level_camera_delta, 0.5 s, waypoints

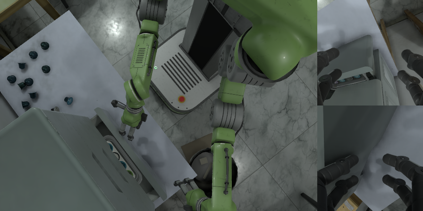R -109 1136 -5, -15 83 -53, 38 55 74, 35, tips 19 -24 146, 18 27 147, -18 27 146, -18 -27 146. L 93 1043 -250, -33 94 -6, 18 1 -98, 92, tips 19 54 146, 18 -54 147, -18 -54 146, -18 54 147. Base. Camera 1230, 0 100 8, 100 0 0

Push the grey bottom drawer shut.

R459499468500500500513t500487502i500500500m500500500r500500500 L509502490499503501500t500500500i500500500m500500500r500500500 B500500500
